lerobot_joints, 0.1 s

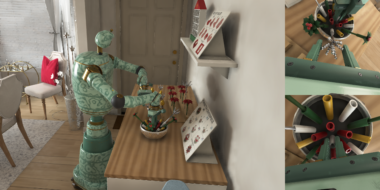R joints 68 42 -74 89 103 -104 -74, 506 -252 905, 0 0 -100, -49 -87 0, 15. L joints 76 21 -88 107 68 -57 54, 440 -98 991, 26 -65 -71, -83 -52 17, 54. Torso joints 371. Base. Camera 547 -1755 1691, -8 93 -35, 100 9 2
{"right_j1.pos": 68.1, "right_j2.pos": 42.3, "right_j3.pos": -74.3, "right_j4.pos": 88.7, "right_j5.pos": 102.6, "right_j6.pos": -104.2, "right_j7.pos": -73.7, "right_grip.pos": 13, "left_j1.pos": 75.5, "left_j2.pos": 20.5, "left_j3.pos": -88.4, "left_j4.pos": 107.2, "left_j5.pos": 68.5, "left_j6.pos": -56.7, "left_j7.pos": 54.0, "left_grip.pos": 49, "t1.pos": 370.7, "forward.pos": 0.0, "left.pos": 0.0, "turn_left.pos": 0.0}

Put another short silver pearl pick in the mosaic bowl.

{"right_j1.pos": 68.6, "right_j2.pos": 42.5, "right_j3.pos": -74.3, "right_j4.pos": 89.1, "right_j5.pos": 103.2, "right_j6.pos": -104.8, "right_j7.pos": -73.3, "right_grip.pos": 0, "left_j1.pos": 75.5, "left_j2.pos": 20.6, "left_j3.pos": -88.4, "left_j4.pos": 107.2, "left_j5.pos": 68.6, "left_j6.pos": -56.7, "left_j7.pos": 53.9, "left_grip.pos": 61, "t1.pos": 371.2, "forward.pos": 0.1, "left.pos": 0.0, "turn_left.pos": 0.0}
